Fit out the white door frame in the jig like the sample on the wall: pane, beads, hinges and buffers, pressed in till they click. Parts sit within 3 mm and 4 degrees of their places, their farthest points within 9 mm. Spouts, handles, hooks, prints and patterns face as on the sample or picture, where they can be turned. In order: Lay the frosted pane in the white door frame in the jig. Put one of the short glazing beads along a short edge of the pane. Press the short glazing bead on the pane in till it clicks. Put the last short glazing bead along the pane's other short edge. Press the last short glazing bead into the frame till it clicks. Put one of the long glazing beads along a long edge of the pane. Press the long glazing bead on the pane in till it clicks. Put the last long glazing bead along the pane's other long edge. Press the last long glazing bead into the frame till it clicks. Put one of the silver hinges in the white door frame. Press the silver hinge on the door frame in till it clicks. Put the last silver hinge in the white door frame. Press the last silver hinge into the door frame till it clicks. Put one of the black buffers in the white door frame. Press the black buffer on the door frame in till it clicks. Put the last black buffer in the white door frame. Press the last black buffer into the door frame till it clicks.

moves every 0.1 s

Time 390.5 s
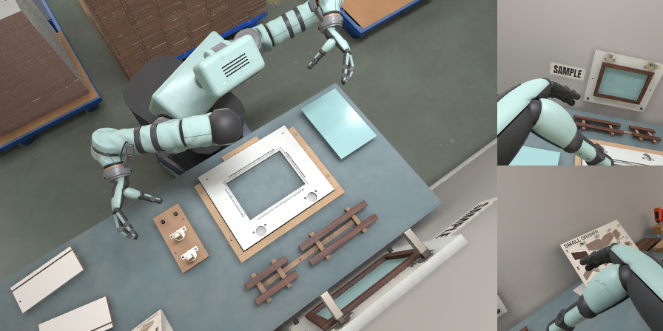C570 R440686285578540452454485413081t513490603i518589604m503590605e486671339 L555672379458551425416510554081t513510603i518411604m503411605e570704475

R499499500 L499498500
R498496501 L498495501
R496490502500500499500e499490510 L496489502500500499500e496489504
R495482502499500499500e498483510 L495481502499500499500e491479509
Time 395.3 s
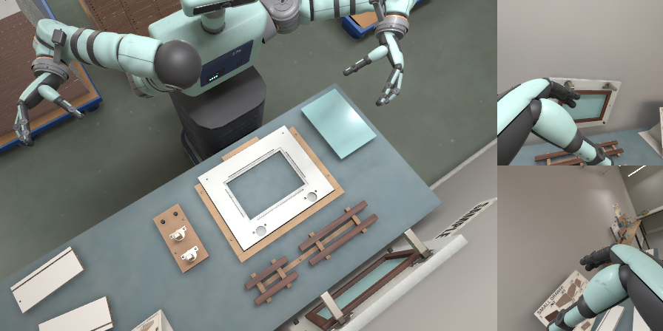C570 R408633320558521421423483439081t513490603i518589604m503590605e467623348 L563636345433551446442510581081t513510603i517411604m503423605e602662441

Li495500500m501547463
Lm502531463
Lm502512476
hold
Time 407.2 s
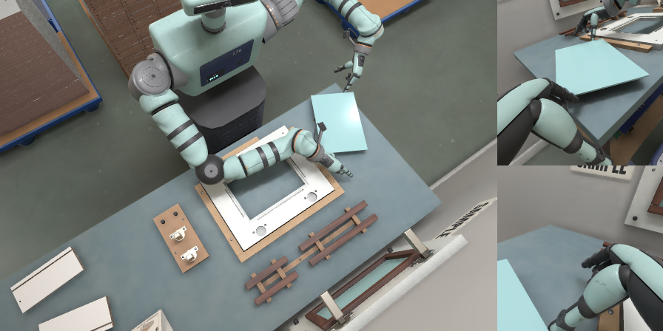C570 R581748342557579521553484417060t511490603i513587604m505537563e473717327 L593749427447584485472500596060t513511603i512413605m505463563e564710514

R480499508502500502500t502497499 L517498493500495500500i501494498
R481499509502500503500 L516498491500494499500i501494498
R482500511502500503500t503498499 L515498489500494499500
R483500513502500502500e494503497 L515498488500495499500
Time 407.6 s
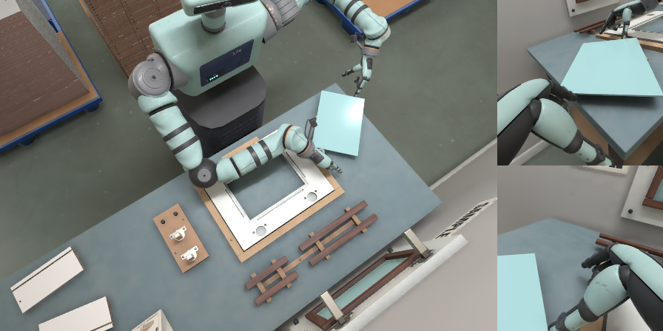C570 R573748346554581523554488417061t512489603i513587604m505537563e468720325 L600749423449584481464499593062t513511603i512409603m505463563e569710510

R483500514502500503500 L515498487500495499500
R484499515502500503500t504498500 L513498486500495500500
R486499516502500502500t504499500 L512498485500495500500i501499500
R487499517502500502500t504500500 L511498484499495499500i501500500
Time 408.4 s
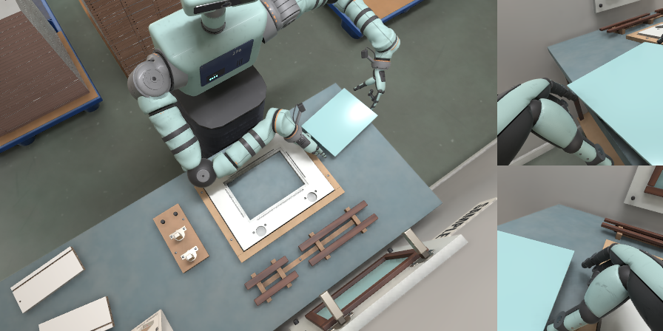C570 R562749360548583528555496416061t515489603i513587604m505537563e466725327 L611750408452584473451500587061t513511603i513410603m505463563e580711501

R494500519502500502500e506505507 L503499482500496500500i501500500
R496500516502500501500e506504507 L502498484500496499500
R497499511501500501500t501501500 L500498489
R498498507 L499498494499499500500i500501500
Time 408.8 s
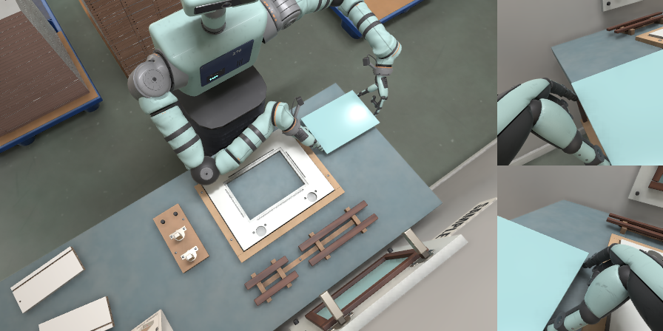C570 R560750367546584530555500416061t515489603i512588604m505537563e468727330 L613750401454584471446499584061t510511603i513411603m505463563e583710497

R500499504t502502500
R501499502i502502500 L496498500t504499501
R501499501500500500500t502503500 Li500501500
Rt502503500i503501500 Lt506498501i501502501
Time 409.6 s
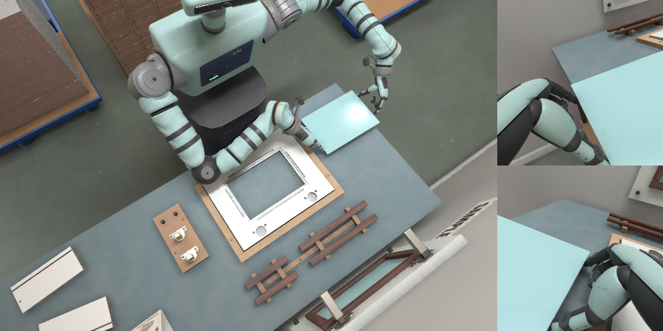C570 R561750367546584530554500416059t513493602i512591603m505537563e468727330 L613750401454584470446500584061t511513602i512415604m505463563e583711497

R500496501t505501500i504498501 L497496500t508496502i502506502
R499494501t505500500i504497501 L496494500t509496502i502506501
R496491499t504500500 L493492497t509495502i502506501
R493489495t501501500 L490490494t508495502
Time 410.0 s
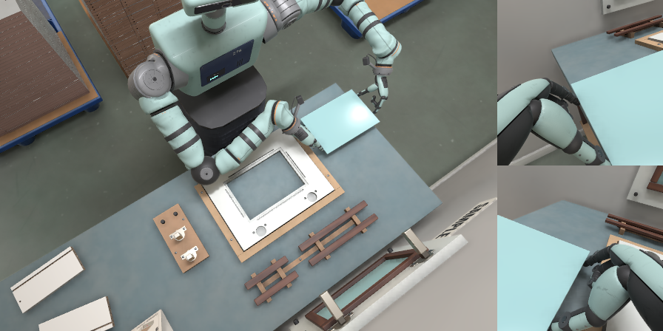C570 R560748366546584530554500416058t513493602i513590603m505537563e468726330 L612748400454584470446500584058t512512603i513420606m505463563e583710497

R487489490t504501501i503497502 L484489489t508494502i502504501e504496497
R480490485 L477489483e506495495
R472491478t501501500 L469490477500499500500i501504501e509493491
R466493473t505501500 L463493472t508494502i501503501e511495487
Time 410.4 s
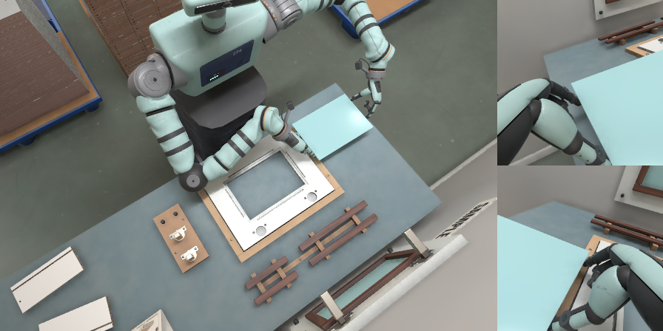C570 R549744358546584530554500416058t512493603i513590603m505537563e459725324 L602744392454584471446500584056t512511603i514422606m505463563e586707495

R463496469500499500500t504501500 L458495468500499500500e513499482
R460498467t505500500i504496501 L456496467i501501500e514505476
R459499466500498500500t503501500 L455497466e513514471
R459499466t505501500 L455498466i501500500e510525465
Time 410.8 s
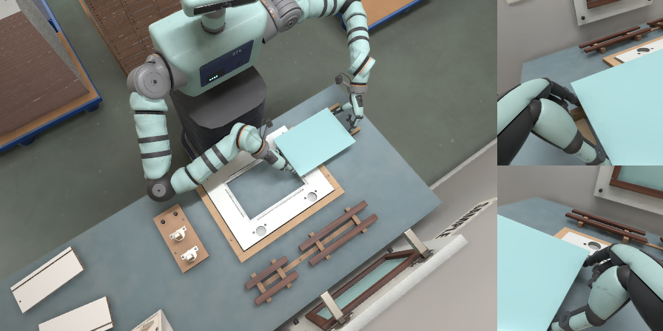C570 R532744343546584530555500417058t513493602i513589603m505537563e437722315 L583744377455584471445500584055t512511603i514422606m505463563e592709486

R459499466t504501500 L455498465499498500500
R458500466500499500500t503501500e443477496 L455498465i500501500
R458499466t502501500e444472500 L454498466i500501500
R459499466500498500500t501501500i503495501 L455498466500499501500i500500499
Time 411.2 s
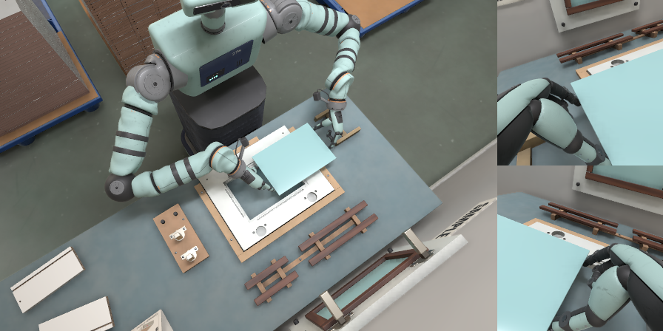C570 R514745327545584531556500417057t512494602i514589603m505537563e411712313 L565745362455584470444500583055t512510603i513421606m505463563e593722467

R461500468t504500500i502494502 L458499467500498501500i501500500
R464500471t503500500i502492502 L460500470i500501501
R468501474t504500500i502491503 L464500473i500502501
R472501478i503490503 L470501477t509495502i500501501
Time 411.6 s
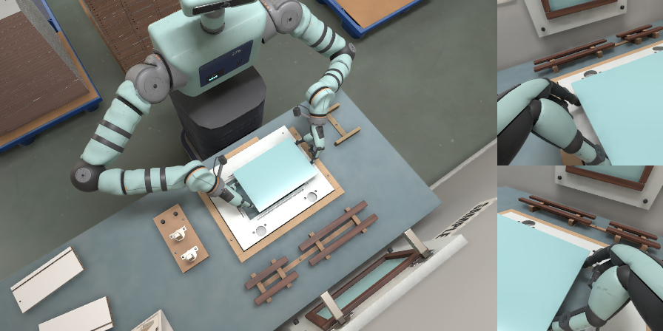C570 R498746314545584531556501417055t513493602i513586604m505537563e393700318 L549745349455584470444499583055t512510603i513422606m505463563e590733447

R479501484t503500500i502489503 L476502482i501500500
R485501489t504500500i503490502 L482501487i500499500
R490500493t503500500i502491502 L488500491i500499499
R494499497 L492500495i500498499
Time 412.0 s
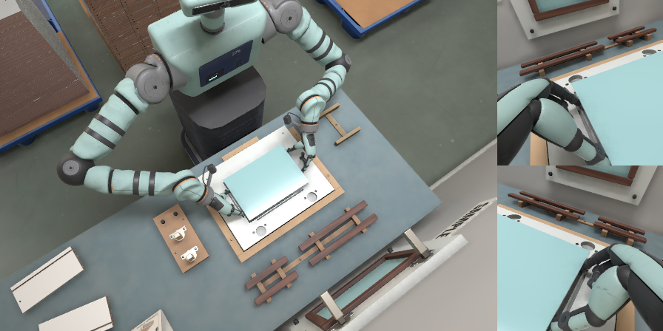C570 R492747308545584531556501417053t514493602i513579606m505537563e387694320 L543746344455584470444500583055t512510603i513421606m505463563e586736437

R498498500t502501500 L495499498t509496501
Rt500501500 Lt510497501
Rt504501501i503496501
hold
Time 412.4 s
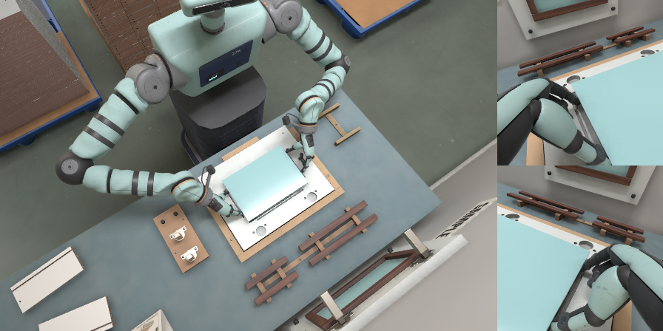C570 R491747308545584531556501417052t514493603i513579606m505537563e386693321 L542746343455584470444500583056t513510603i513420605m505463563e585737436

Rt504500501 Li501500500
Rt503500500i502497501 Li501501500
Rt504500500
Rt505500500i502498501 Li500502501
Rt505501500i502498500 Li500502501
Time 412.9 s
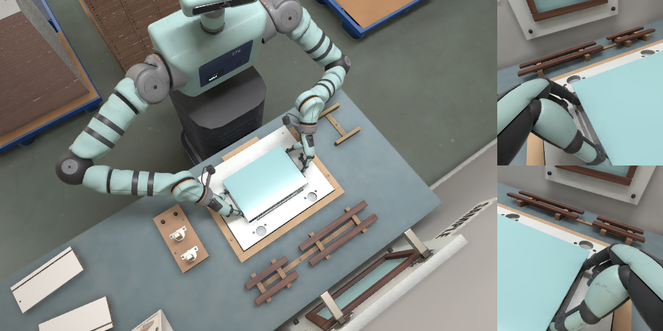C570 R491747308545584531557501418053t514493603i513580606m505537563e386693321 L542746343455584470444500583056t513511603i513421606m505463563e585737436

Ri503498500 L499499501
R502499503i503499500 L499500501i501500500
Ri502500500 L500500501
R502499503 L500500501
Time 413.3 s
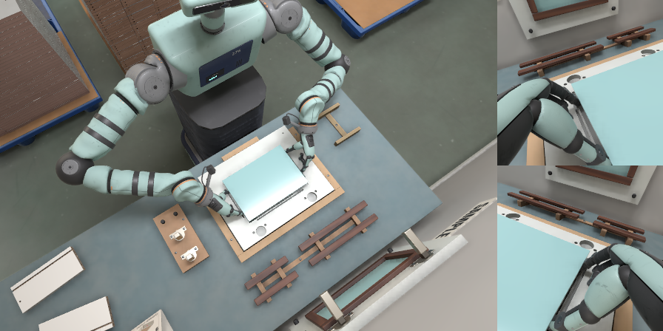C570 R491748308545584532557501418052t515494603i514581606m505537563e386693321 L542747344455584469444500583056t513511603i513421606m505463563e585737437

Li500499500
R501499502t504499500
L499499501
Ri502498501
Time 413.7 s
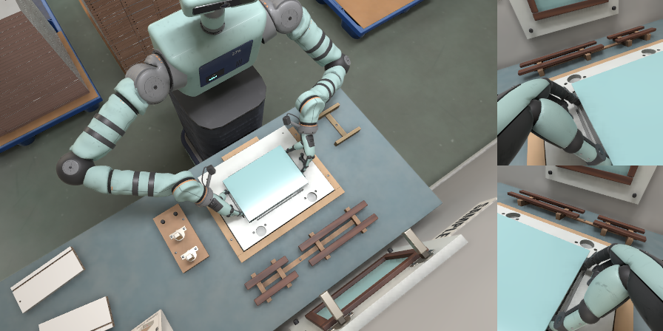C570 R491748308545584532557501418053t515494603i514581606m505537563e386694321 L542747344455584469444500583056t513510603i513420606m505463563e585737437

Rt503500500
Rt502500500i501497501
Rt503500500 Li500499500
Ri501498500
L499500500
R501496502i502499500 L499502500t508497501i500495499
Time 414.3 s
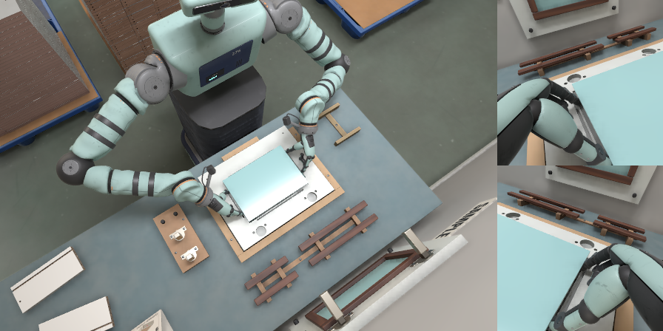C570 R491748308545584532557501418053t515494603i513580606m505537563e386694321 L542748344455584469444500583056t513510603i513419606m505463563e585737437

L499502501i500493498
L499501501501499499500i500493498
Rt502500500 L500499501502499497500t508496501
Rt503500500i502498501 L501498502503499496500
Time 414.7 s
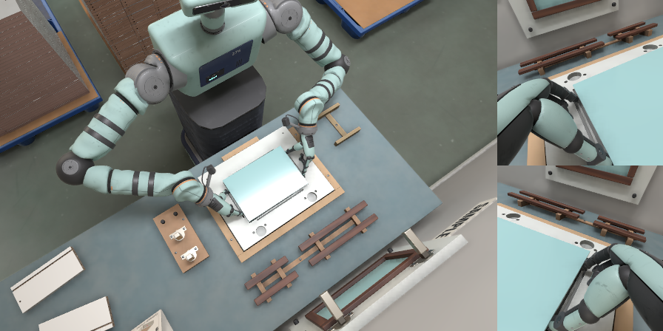C570 R492748308545584532557501418053t516493603i513581605m505537563e386694321 L543748344457586471444500583059t514509604i513412604m505463563e585737437

L501498502503499496500
Rt498498501i502497501 L501498502504499495500
Rt496497501 L501498502504499495500t505498500
R501498502t496497500 L501497502503500496500t504498500
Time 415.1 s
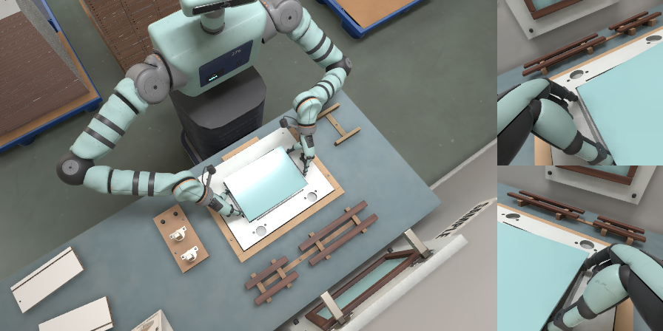C570 R492748308545584532556501417056t514491604i513580606m505537563e387694321 L544748344464590475443500582058t516508604i513411604m505463563e585735434

hold
R501499503 Lt504499500
R502499503 L500497501t503499500
R501499502
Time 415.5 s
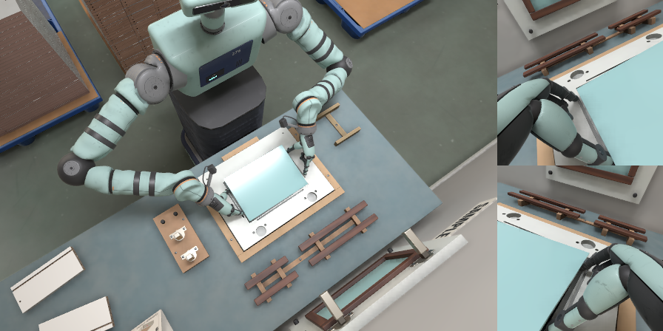C570 R492748309545584532556501417056t513490603i513580606m505537563e387694321 L544748345465590476444500583059t515509603i513411604m505463563e586735433

R499498501i502499500 L500497501
R498498500 L500497501t503498500
R498498500i501500500 L499497501
R498498500 L499497501t502499500
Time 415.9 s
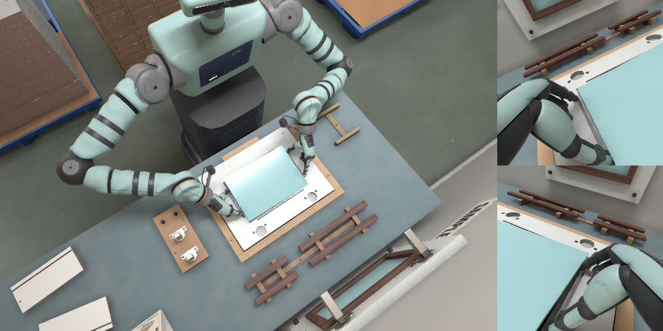C570 R491748308545584532557501418056t513490603i514580606m505537563e386694321 L544747345465590476443500582057t516507603i513411604m505463563e586735432

R497497499 L500497501
R497497499i501499500 Lt501499500
Ri500502500 Lt498502500
Ri499507499 Lt496504500
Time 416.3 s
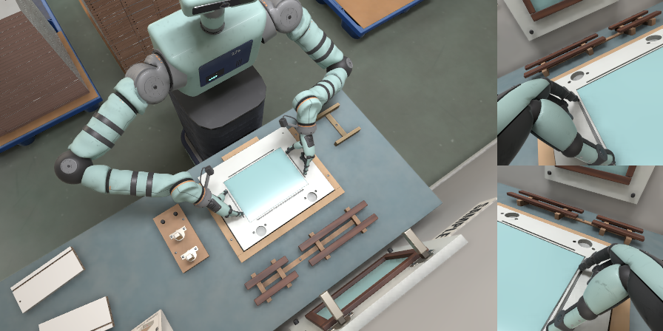C570 R490748308545584532557501418057t513490603i514581606m505537563e386693321 L544747345465590476443500582058t516508603i513411604m505463563e586735432

Ri499508498
R500498501i499506498
hold
hold
R501498502 L501498502
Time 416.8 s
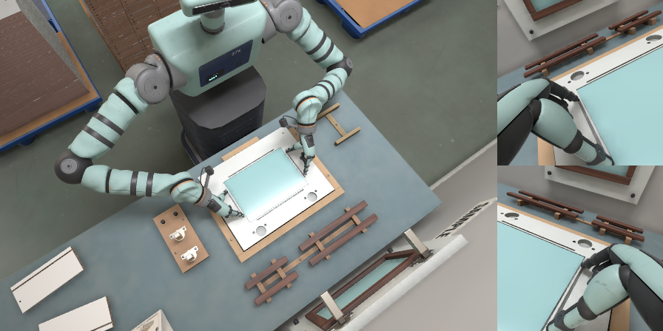C570 R490748308545584532557500418059t513490603i513586605m505537563e386693321 L544747345465591476443500582061t513511603i513411604m505463563e586735432

hold
hold
R500499501 L500499502
hold
hold
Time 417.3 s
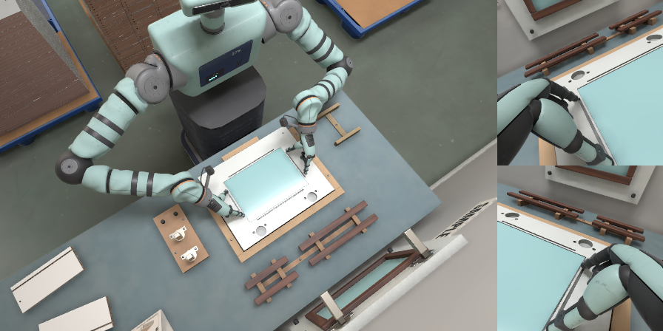C570 R491748308545584532557500418059t513490603i513586605m505537563e386693321 L544747345465590476443500582061t513511603i513411604m505463563e586735433

L500498501
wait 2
R500498501t500502500i500499500 Li500501500
R500495501t500510501i500494500 L500497501t500494501i500506501
R501492500t500515501i500489500 L501496501t500489501i500511501
R503489497499500501500t500515501 L501494502t500488501i500515501
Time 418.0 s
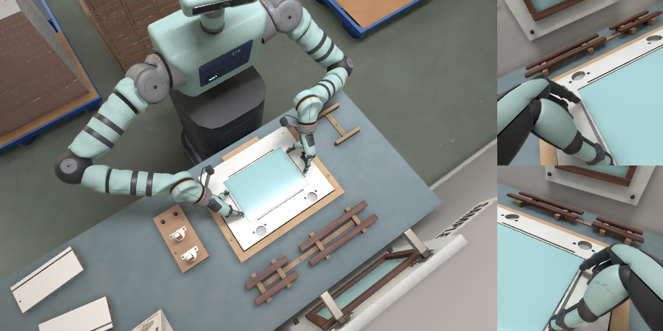C570 R491746307545584531557500418047t513498604i513579606m505537563e386692321 L544747345465591476443500582052t513505604i513417605m505463563e586734432

R505486493498500502500t499513500i499490499 L502492502t500487500i500514500
R508485488496500505500t499513500i499488500 L504490502500501500500t500488500i500513500
R511486484494500508500t500507500i500491500 L507489502500502501500t500488500i500512500
R514489480492500511500t501511499i501490499m500500499 L513488501500504501500t500489500i500505500
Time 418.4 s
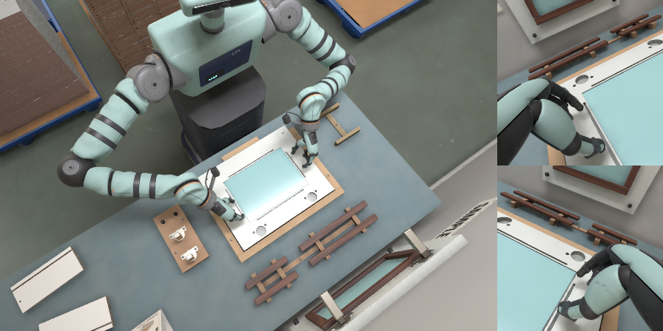C570 R494741302538588527557500418026t513513605i512566605m505537563e391690318 L546743345464590477444499583029t513490605i513434605m505463563e588732433

R517491477491500514500t500499500i500498500m501500500 L518488501499506501500t500496500i500505500
R518493475490500515500t500502500i500497500m501500500 L521489501499507503500t500498500
R518494475489501515500t500508499i501490499m500500499e537498484 L525490501499508503500t500497500
R517494475489501515500t502525493i503475492m500500497 L529491501499510503500t500496499i500505499
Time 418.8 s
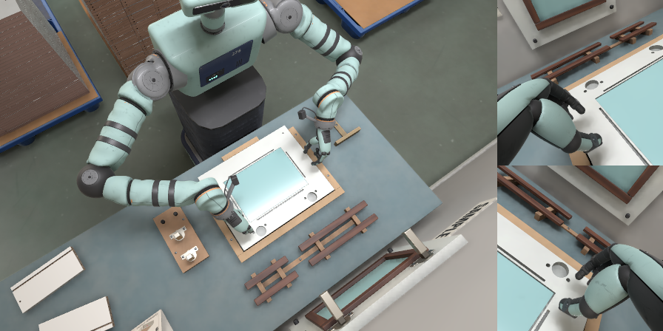C570 R501739290518598513557501418019t513517604i513560605m506537562e405690310 L555739345459589480454499589022t513485605i513438605m505463562e593726438

R517494474489500515500t500502500i500498500m499500500 L531491500499511503500t501483496i502516496m500500498
R517495474489500515500t500493501i499509502 L532491500499511504500t500497500i500503500m500500499e506492508
R517495474489501515500t499487503 L532491500499511504500t499502501i499495501m500500501
R517495474489501515500m500500501 L531491500498512503500m500500501
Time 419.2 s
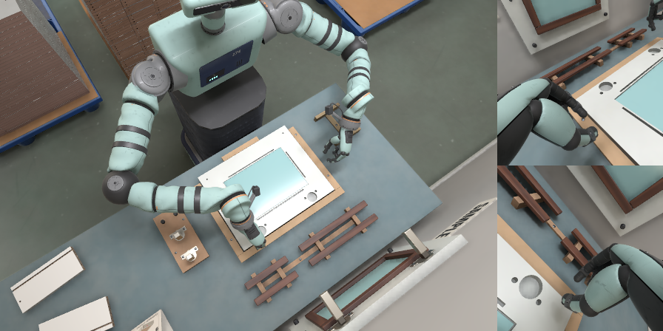C570 R507738279497600499556501417012t513522604i513556605m505537562e423689306 L568736345452586486468497595009t514476603i514447604m505463561e597722443

R517496474489500515500 L531490499498512503500
R517496474489500515500i500501500 L531491500499511503500t500502500
R517496474489500514500 L530492500499511503500
R514500476490500513500 L528492499499510503500
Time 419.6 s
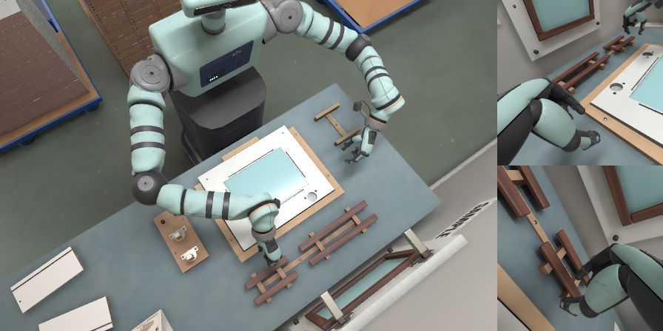C570 R515736265472594482556501417019t513517604i513561605m505537562e441688306 L584732345445583494487498599018t513482604i513439605m505463562e598718441

R510504479491500511500 L524492499499509502500
R506506485493500508500 L519493500499508501500
R502509490496500505500 L515495501499506501500
R499508494498500502500 L510495500500504501500
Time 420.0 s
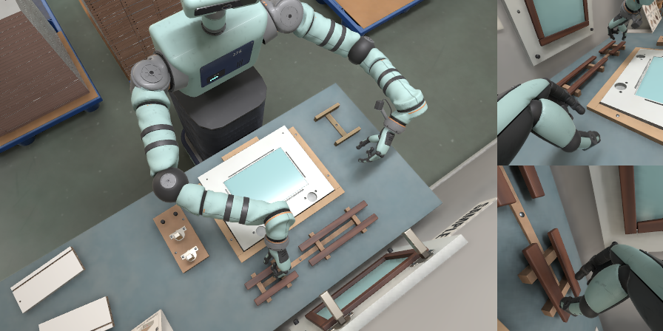C570 R519739257459587474555501417019t513517604i513561605m505537562e452690308 L593729345441581500500500600018t513482604i513439605m505463562e599715436

R497506498 L506496500500502501500
R497503500499500500500 L502497500500501500500
R498501501
L498499501
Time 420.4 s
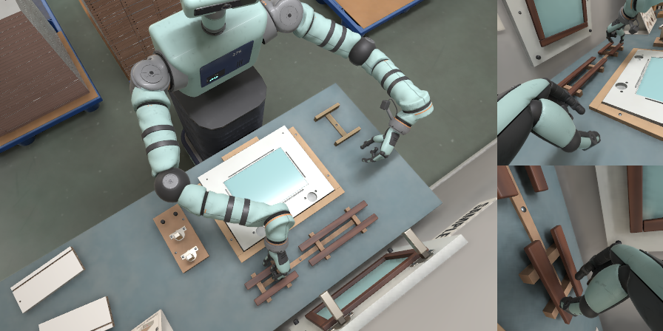C570 R518741256458587473555500417019t513517604i513561605m505537562e452692309 L595729345441581501502500600018t513482604i513439605m505463562e599714434

hold
hold
hold
R498498500 L498498500
hold
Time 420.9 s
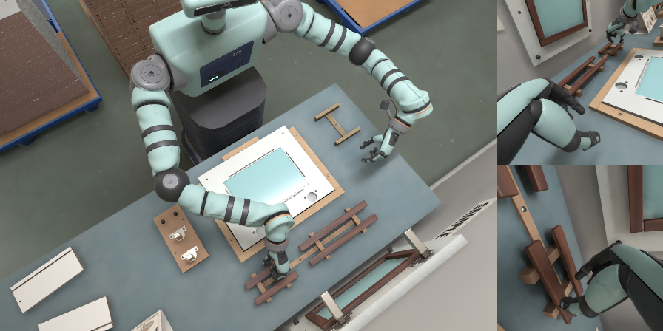C570 R518741256458587473555500417019t513517604i513561605m505537562e452692309 L595729344441581501502500600018t513482604i513439605m505463562e599714434

R498499501
R498499501
hold
hold
R498501501
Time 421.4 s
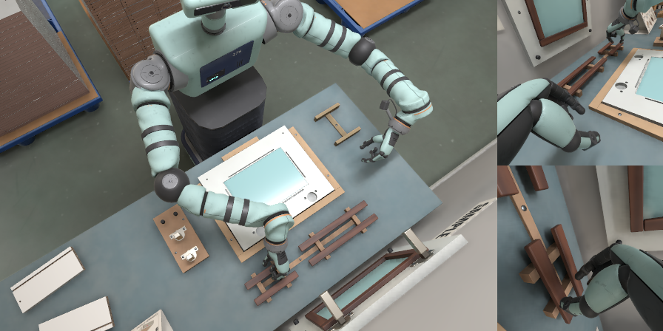C570 R518741256458587473555500417019t513517604i513561605m505537562e452692308 L595729344441581501502500600018t513482604i513439605m505463562e599714434

R498504500
R497507499
R496510499
R496511500
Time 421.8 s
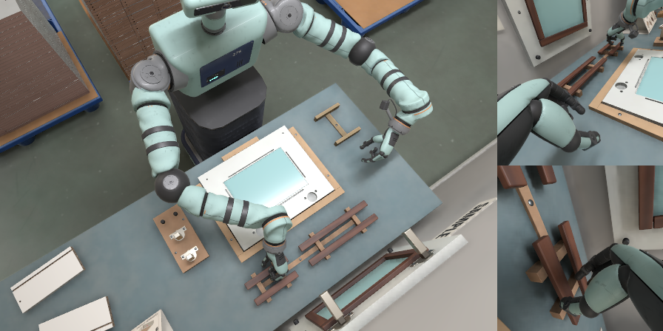C570 R517745255458587473555500417019t513517604i513561605m505537562e451694309 L595729344441581501502500600018t513482604i513439605m505463562e599714434

R497510500t500503500i500497500
R498506500t500505500i500495500
R498502500t500505500
R499500501t500505500i500495500
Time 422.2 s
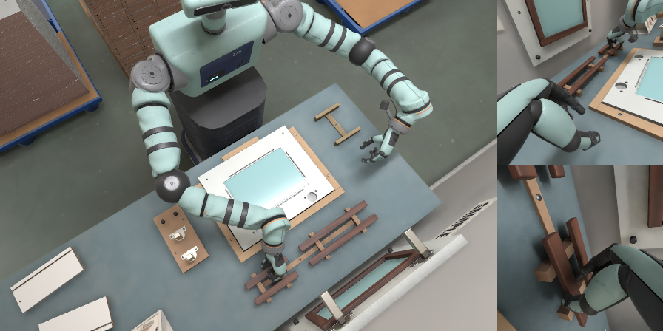C570 R517748255458587473555500417012t513522604i513557605m505537562e451695309 L595729344441581501502500600018t513482604i513439605m505463562e599714434

R499499501t500504500i500495500
Rt500504500i500495500
Rt500501500i500499500
Rt500505498i500494498m500500499
Rt501511496i502489496m500500497
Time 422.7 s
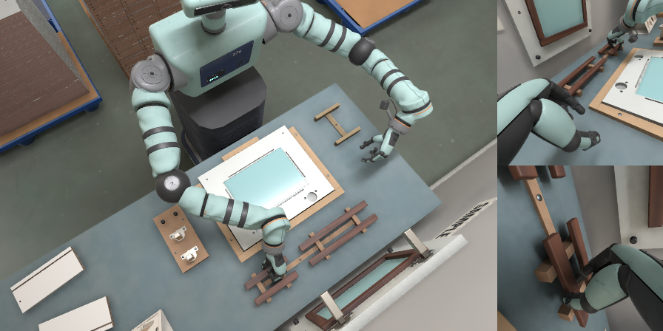C570 R517748255458587473555500417009t513524605i513554606m505537562e452696309 L595729344441581501502500600018t513482604i513439605m505463562e599714434

Rt501513496i502487496
Rm500500497
Rt501513496m500500497
hold
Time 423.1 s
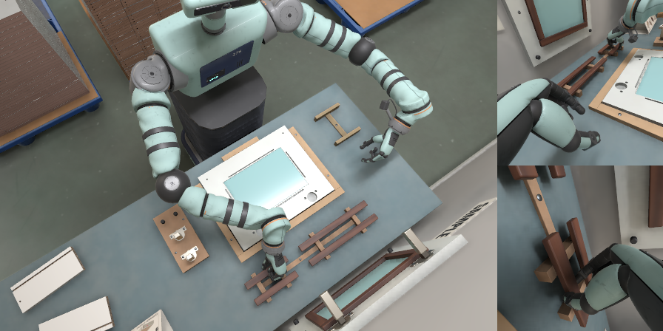C570 R517748255458587473555500417008t513525604i513553605m505537558e452696309 L595729344441581501502500600018t513482604i513439605m505463562e599714434

Ri502488496m500500497
R499496501
R499493501
R498490502m500500498e500493500
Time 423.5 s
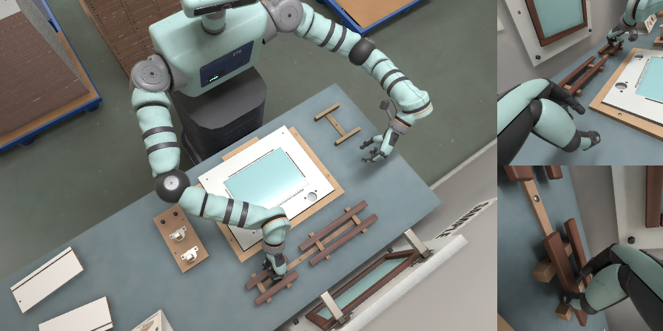C570 R517747255458587473555500417008t513525604i514553605m505537556e451695309 L595729344441581501502500600018t513482604i513439605m505463562e599714434

R497488504500498500500
R495488507500494500500
R494490512500491500500m500501498
R491493516500488500500
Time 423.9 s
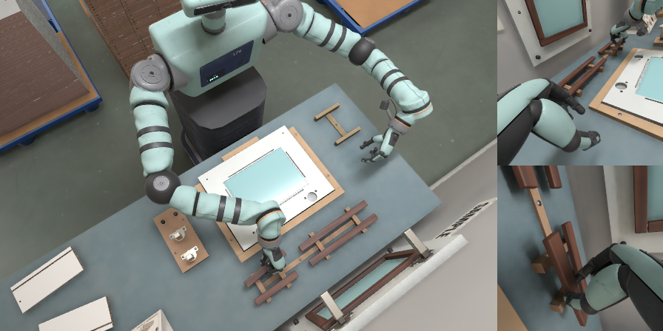C570 R515743259462587468564500423008t513525604i514553605m505537553e446692307 L595729344441581501502500600018t513482604i513439605m505463562e599714434

R489496520500484500500
R488497523500482500500
R487498524501481500500
R487498524501481500500
